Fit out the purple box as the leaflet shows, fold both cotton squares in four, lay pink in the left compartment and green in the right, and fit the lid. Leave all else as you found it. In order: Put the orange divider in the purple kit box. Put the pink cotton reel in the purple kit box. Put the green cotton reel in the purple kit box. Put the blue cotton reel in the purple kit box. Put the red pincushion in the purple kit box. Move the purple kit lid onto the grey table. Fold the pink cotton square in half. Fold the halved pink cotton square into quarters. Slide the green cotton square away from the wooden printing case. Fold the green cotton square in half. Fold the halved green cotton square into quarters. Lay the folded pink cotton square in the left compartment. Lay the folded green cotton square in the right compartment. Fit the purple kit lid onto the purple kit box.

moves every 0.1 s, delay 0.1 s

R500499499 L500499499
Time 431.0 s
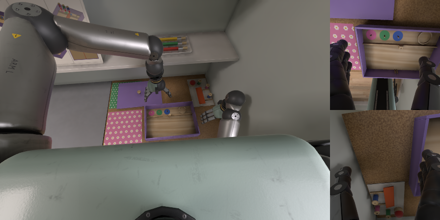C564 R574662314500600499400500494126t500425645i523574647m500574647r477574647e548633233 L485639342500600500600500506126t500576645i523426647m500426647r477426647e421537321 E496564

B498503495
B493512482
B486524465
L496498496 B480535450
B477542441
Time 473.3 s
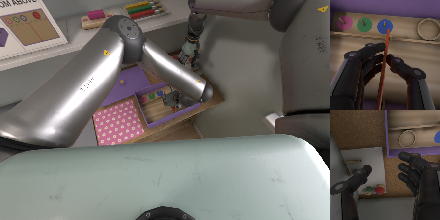C564 R530620387500600500409500458049t500465645i523533647m500533647r477532647e568527326 L500644341466580549588509546000t500509644i523492646m500493646r477493646e471540315 E496564

Li500515492m500514493
hold
hold
L498499500501500501500
hold
L498500499501500500500
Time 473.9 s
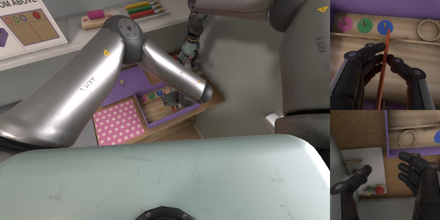C564 R530620387500600500409500458049t500465645i523533647m500533647r477532647e568527326 L500644341466580550588509546000t500509644i523493646m500493646r477492646e471540315 E496564

hold
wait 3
L499498499
hold
L499499499
hold
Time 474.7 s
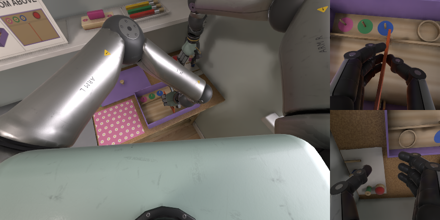C564 R530620387500600500409500458049t500465645i523533647m500533647r477532647e568527326 L500644341466579550588508546000t500509644i523493646m500493646r477492647e471540315 E496564

hold
L500494500499498499500t500481490i500512494m500513493e499495500
L500490501497497499500t500484492i500511495m500512494r500511495e497488500
L500488501496497499500t500486494i500510496m500511495r500510496e499486499
L500489501496497499500t500487495i500509496m500510496r500509496e496487500
L498492504496498499500t500488495i500508496m500509496r500508496e495492501
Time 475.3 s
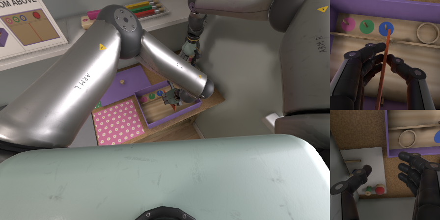C564 R530620387500600500409500458049t500465645i523533647m500533647r477532647e568527326 L500640342465582545586509550000t500510645i523493646m500493646r477492647e470534314 E496564

L495495507497499499500t500488495m500508496
L494498509498500499500t500489495r500507497
L495500508498500499500i500507497
L496502504496500498500
L498503500493500496500t500490496
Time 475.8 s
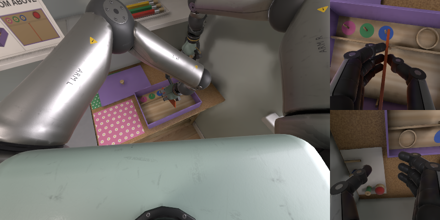C564 R530620387500600500409500457049t500465645i523533647m500533647r477532647e568527326 L498639346467586540586511550000t500510645i523493646m500493646r477492647e465533316 E496564

L500503498492500496500m500507497
L500502498492500496500
L500501498492500496500
L499501499492500496500
L498501499492500496500
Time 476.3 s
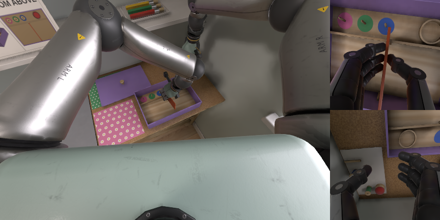C564 R530620387500600500409500458049t500465645i523533647m500533647r477532647e568527326 L499641345472592527587512548000t500511645i523493646m500493646r477492646e460533318 E496564

L499501498492500496500i500505498r500506497
L499501498492500496500
L500501498492500496500
L499501499492500496500
L499501499492500496500
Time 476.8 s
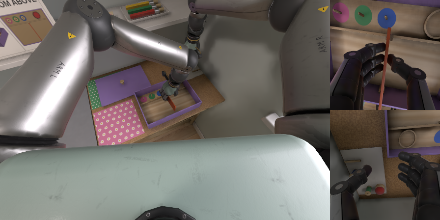C564 R530620387500600500409500458049t500465645i523533647m500533647r477532647e568527326 L499642345479597513588513546000t500511645i523493646m500493646r477492646e453534320 E496564

L499501499492500496500
L499501499492500496500
L500500498495500497500
hold
hold
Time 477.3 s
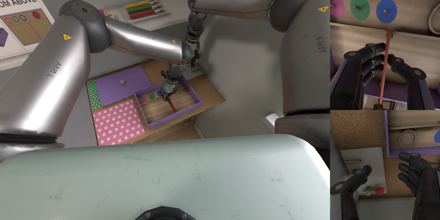C564 R530620387500600500409500458049t500465645i523533647m500533647r477532647e568527326 L499643345485599501588513545000t500511645i523493646m500493646r477492646e449536320 E496564

hold
L498498498501501498500t500486493i500506497m500508497r500507497
L497496497502502495500t500478488i500511495m500512494r500511495
L499495495502501496500t500476487i500512495m500513494r500512495
L501496493
L502498493r500513494
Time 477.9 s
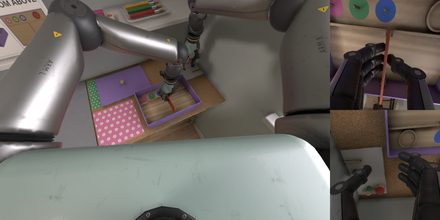C564 R530620387500600500409500458049t500465645i523533647m500533647r477532647e569527326 L499641343490599504590508544000t500510645i523493646m500493646r477493646e445535321 E496564

L502499494t500477487i500512494
hold
hold
hold
L500499499501500500500
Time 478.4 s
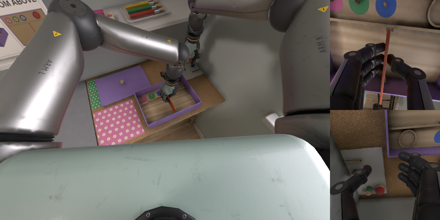C564 R530620387500600500409500458049t500465645i523533647m500533647r477532647e568527326 L500641342489599504590508544000t500510645i523493646m500493646r477493646e445535321 E496564

L501500499502501500500
L501501499
L499502499
L499503499
L499504499
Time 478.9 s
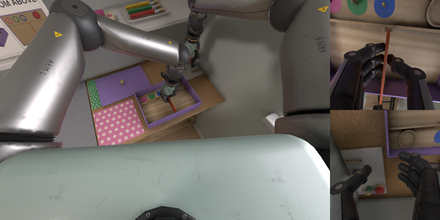C564 R530620387500600500409500458049t500465645i523533647m500533647r477532647e568527326 L500642342489599505590507543000t500510645i523493646m500493646r477493646e445535321 E496564

L499504498
L499504498
L499504499501500500500
L499504499
L500505498502500501500
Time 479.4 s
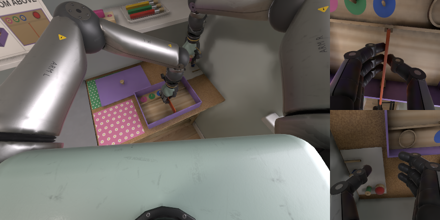C564 R530620387500600500409500458049t500465645i523533647m500533647r477532647e568527326 L500645342489599506590507543000t500510645i523493646m500493646r477493646e446537321 E496564

L500505498
L499503499
hold
L499499499
hold
L500500498
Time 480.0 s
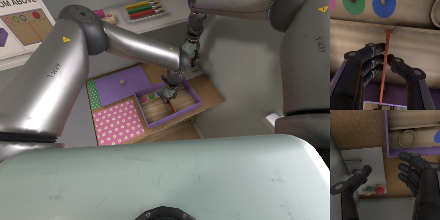C564 R530620387500600500409500458049t500465645i523533647m500533647r477532647e568527326 L500647342488599507590507543000t500510645i523493646m500493646r477493646e447538321 E496564

L500504498501500500500
L499508498
L499510498501499500500
L499510499
L499506499501500501500
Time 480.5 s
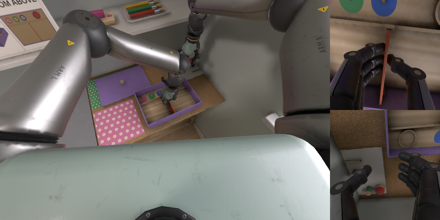C564 R530620387500600500409500458049t500465645i523533647m500533647r477532647e568527326 L500651341488599508589507544000t500510645i523493646m500493646r477493646e447540321 E496564

Lt500476486i500511495
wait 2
Lt500482490i500509496m500510496r500510496
Lt500494497i500503499m500503499r500503499
Lt500501500i500499500m500499500r500499500
hold
Li500499500m500499500r500499500
Lt500501500i500499500m500499500
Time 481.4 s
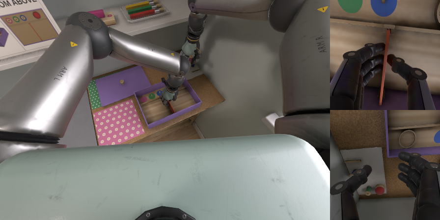C564 R530620387500600500409500458049t500465645i523533647m500533647r477532647e568527326 L500652342487599509590507544003t500512645i523492646m500491646r477491646e448541321 E496564

Lt500503500i500497500m500497500r500497500
Lt500507500i500493500m500493500r500492500
Lt500510500i500491500m500491500r500491500
Lt500507500
hold
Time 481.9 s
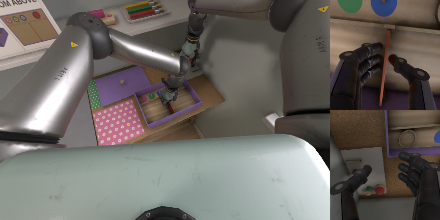C564 R530620387500600500409500458049t500465645i523533647m500533647r477532647e568527326 L500652341487599509590507544017t500519645i523484646m500484646r477484646e448541321 E496564

Lt500501500
hold
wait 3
L500497499i500499500
L500486499
L499474498
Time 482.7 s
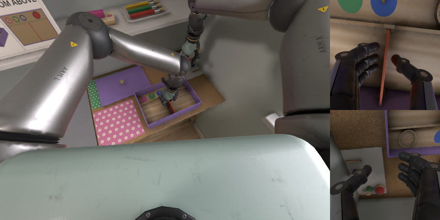C564 R530620387500600500409500458049t500465645i523533647m500533647r477532647e568527326 L501649341487599509590507544022t500521645i523481646m500481646r477481646e448540321 E496564

L499466499
L499462499e496474497
L500465499e498470495
L500472499e501472494
L499484499
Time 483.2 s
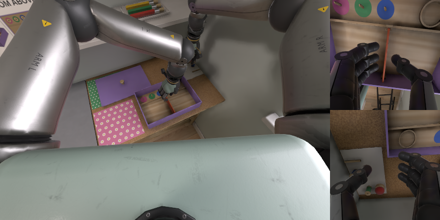C564 R530620387500600500409500458049t500465645i523533647m500533647r477532647e568527326 L500632341487599509589507544022t500521645i523481646m500481646r477481646e446525319 E496564

L499494499
hold
L499499499500500499500
hold
hold
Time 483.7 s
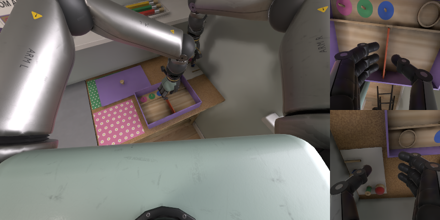C564 R530620387500600500409500457049t500465645i523533647m500533647r477532647e568527326 L500631341488599509590507544022t500521645i523481646m500481646r477481646e446524319 E496564

R500499498
R501499498 B500500501
R503499498500501500500 B500501503
R506499498 B500502504
R508499497500501500500 B500502506
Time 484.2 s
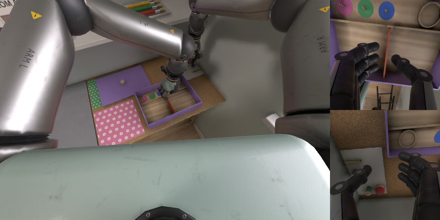C564 R531620387500600500409500458049t500465645i523533647m500533647r477532647e569527326 L500631341488599509590507544022t500521645i523481646m500481646r477481646e446524319 E496564

R511499497500502500500 B500502508
R513499497500502500500 B499503510
R516499496500502500500 B499504511
R518499495500503499500 B500504513
R519498495500503499500 B500504514
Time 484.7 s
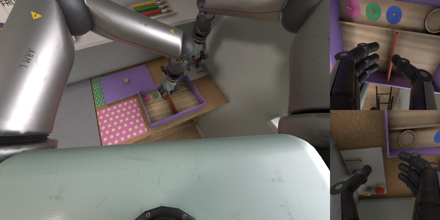C564 R538620386499600500408499461049t500465645i523533647m500533647r477532647e575527324 L500631341488599509590507544022t500521645i523481646m500481646r477481646e446524319 E496564

R521499495500503500500 B499505516
R524500494500503500500 B499506517
R525499492500504500500 B500506518
R526498492500504500500e518498492 B500506520
R528499492500504500500e518496491 B499506521
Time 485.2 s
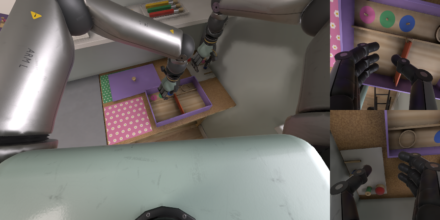C564 R553620383500600500405500468049t500465645i523533647m500533647r477532647e587526320 L500631341488599509590507544022t500521645i523481646m500481646r477481646e446524319 E496564

R529499491500504500500e519500491 B499507521
R530499489500504500500e520501490 B499507522
R530498489500505500500e520501489 B499507523
R531498489500505499500 B499507524
R532499488500504499500 B499508524
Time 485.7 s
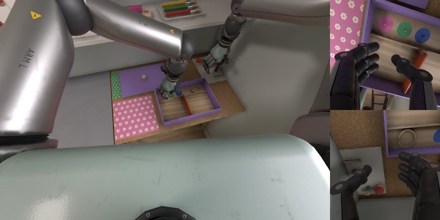C564 R568620378499600500403499476049t500465645i523533647m500533647r477532647e599525314 L500631341488599509590507544022t500521645i523481646m500481646r477481646e447524319 E496564

R532500487500505500500 L499500499 B499508524
R532499486500505500500 B499508524
R532498486500505500500 B499507524
R531499486500505500500 B499507524
R530500485500504500500 B500507524
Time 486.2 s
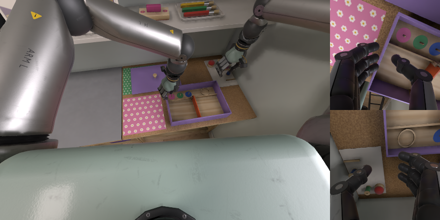C564 R586620372500600500401500484049t500465645i523533647m500533647r477532647e611526305 L500631341488599509590507544022t500521645i523481646m500481646r477481646e447524319 E496564

R529499485500504500500 B500507523
R529498485500505500500 B499508523
R527499484500504499500e512500486 L499499499 B499507523
R525499483500504499500 B499507522
R524498485500504500500 B499506520
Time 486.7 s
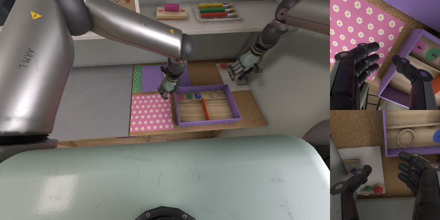C564 R602620364500600500400500492049t500465645i523533647m500533647r477532647e621528295 L500630341488599509590507544022t500521645i523481646m500481646r477481646e446524319 E496564

R524499486500504500500 B499506519
R523499486500504500500 B500506518
R520499487500503500500 B500506517
R517498488500503500500 B499505516
R515499488500503499500 B499504515
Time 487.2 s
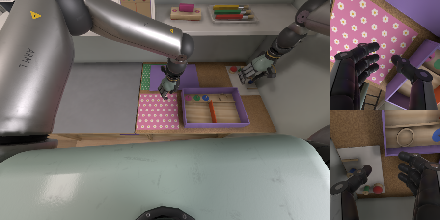C564 R615620356499600500400499500049t500465645i523533647m500533647r477532647e627530286 L500631341488599509590507544022t500521645i523481646m500481646r477481646e445524319 E496564

R514499488500502499500 B500504512
R513499490500502500500 B500503510
R510499492 B500503509
R508499493500501500500 B500502508
R505499494500501500500 B500502506
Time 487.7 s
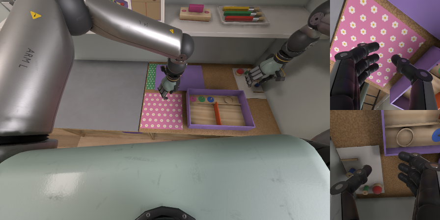C564 R622620352500600500400500503049t500465645i523533647m500533647r477532647e630532281 L500630342488599509590507544022t500521645i523481646m500481646r477481646e445524319 E496564

R503498496500501500500 B499501504
R501498497
R500499498
hold
hold
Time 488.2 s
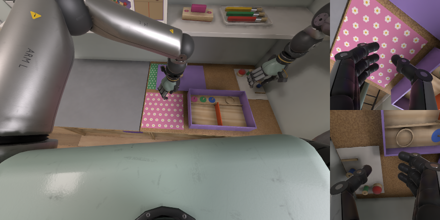C564 R623620351499600500400499504049t500465645i523533647m500533647r477532647e631533280 L500630342488599509590507544022t500521645i523481646m500481646r477481646e445524319 E496564

hold
hold
hold
hold
R508502502503504498500t500501500i500499500m500498500r500498500
R518506507506509496500t500502500
